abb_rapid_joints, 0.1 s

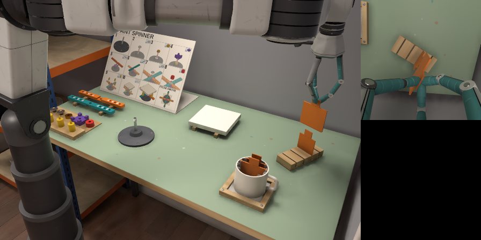R joints 89 65 -95 81 88 -81 36, 606 -546 216, 7 -3 -100, 94 -33 7, 0, tips 0 -7 198, 4 3 198, -3 3 199. Torso joints 459. Base. Camera -327 -722 651, 70 51 -51, 59 -81 0
MoveAbsJ [89.2,64.5,-94.8,80.6,87.6,-81.0,36.1], vmax, fine, tool0;
g_MoveTo 0.0;
Set_thumb [0.0,-7.1,197.6];
Set_index [4.3,3.1,198.3];
Set_middle [-3.1,3.0,198.6];
Set_torso [459.3];
Set_base [0.0,0.0,0.0];

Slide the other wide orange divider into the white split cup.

MoveAbsJ [90.6,74.2,-94.1,97.4,87.2,-84.0,36.9], vmax, fine, tool0;
g_MoveTo 30.3;
Set_thumb [0.0,13.1,188.8];
Set_index [-21.9,-12.6,183.9];
Set_middle [22.9,-13.0,183.4];
Set_base [-0.1,-0.1,0.0];
